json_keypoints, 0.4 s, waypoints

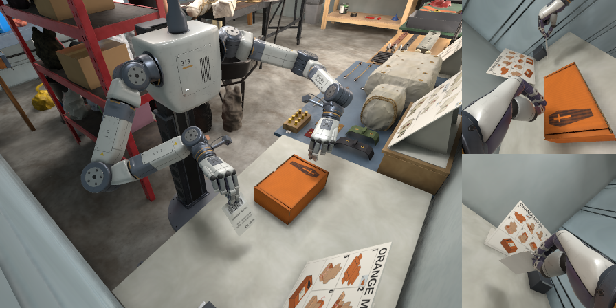R 540 -231 975, 59 -24 -77, 78 -4 62, 0, tips 15 40 123, 23 50 125, 4 50 124, -10 43 56, -22 42 51. L 590 120 943, 6 -20 -98, -26 94 -21, 0, tips 15 -42 124, 24 -50 125, 6 -51 125, -10 -41 60, -21 -40 54. Base. Camera 901 -546 1555, -57 51 -65, 70 72 -5
{"right": {"points": [469.2, -202.0, 1067.6, 532.5, -230.1, 969.1, 548.2, -231.0, 981.5], "thumb": [14.6, 39.8, 123.4], "index": [22.9, 50.4, 125.3], "middle": [4.1, 49.6, 124.2], "ring": [-10.0, 43.1, 55.7], "little": [-21.8, 41.5, 50.6]}, "left": {"points": [583.0, 143.5, 1060.5, 587.6, 129.0, 941.1, 592.8, 110.2, 945.2], "thumb": [14.9, -41.8, 124.1], "index": [23.6, -50.2, 125.2], "middle": [6.4, -50.8, 125.2], "ring": [-10.3, -40.8, 60.0], "little": [-21.4, -40.1, 54.5]}, "base": [0.0, 0.0, 0.000]}

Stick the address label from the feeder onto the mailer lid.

{"right": {"points": [459.4, -46.4, 1060.6, 534.3, -78.2, 971.8, 548.1, -79.5, 986.2], "thumb": [15.7, 57.8, 116.1], "index": [20.5, 39.7, 120.5], "middle": [5.5, 42.1, 119.4], "ring": [-10.1, 43.4, 55.5], "little": [-21.4, 41.5, 50.6]}, "left": {"points": [583.3, 144.0, 1060.6, 587.8, 129.3, 941.1, 593.0, 110.5, 945.3], "thumb": [15.0, -45.6, 122.9], "index": [22.8, -47.8, 124.3], "middle": [6.3, -49.3, 124.6], "ring": [-10.5, -40.9, 60.0], "little": [-20.4, -40.5, 55.3]}, "base": [0.0, 0.1, 0.000]}
